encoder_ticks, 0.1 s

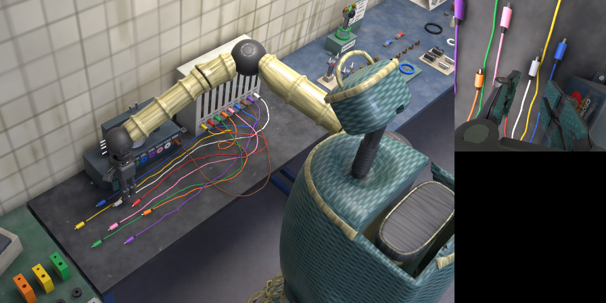R joints 103 -4 66 82 -72 -66 -8, 688 292 883, -1 3 -100, 100 -3 -1, 42. Torso joints 642. Base. Camera -266 881 2312, 44 -51 -74, -70 -71 7
3215,2000,2796,2980,1226,1296,1951,42,642,0,0,2048

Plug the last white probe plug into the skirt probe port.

3210,1998,2789,2979,1221,1306,1950,42,642,0,0,2048
